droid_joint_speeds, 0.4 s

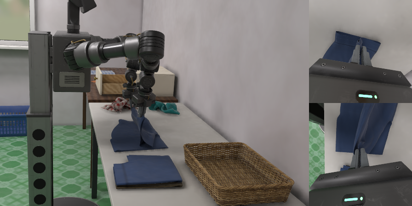R joints 110 43 -125 134 -49 0 -119, 383 -212 167, -3 27 -96, 91 41 8, 4. L joints 95 28 -119 128 -67 -19 103, 412 209 90, 11 1 -99, 99 12 11, 7. Torso joints 732. Base. Camera 51 -1882 666, 22 94 -24, 97 -22 6

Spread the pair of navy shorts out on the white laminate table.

[-0.38, 0.15, 0.05, 0.01, 0.02, -0.11, -0.63, 0.99, -0.13, -0.10, -0.07, 0.08, -0.02, -0.29, 0.18, 0.93, 0.002, 0.000, 0.000, 0.000]
